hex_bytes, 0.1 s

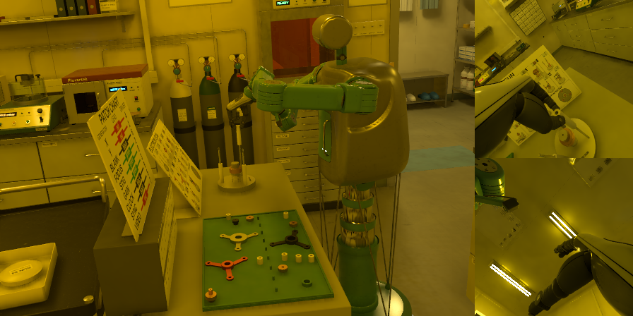R 36 354 2020, -93 -36 -6, 36 -93 2, 96, tips 15 -12 123, 21 106 124, 4 106 125. L -35 468 1833, -2 99 13, 100 3 -3, 3, tips 16 -34 124, 16 -58 126, 7 -45 63. Base. Camera 702, -2 31 95, 100 8 0

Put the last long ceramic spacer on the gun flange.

8008008008008008000008008008008008008008008008007E88078BF800800800FFF800800800800800800800800800800800800
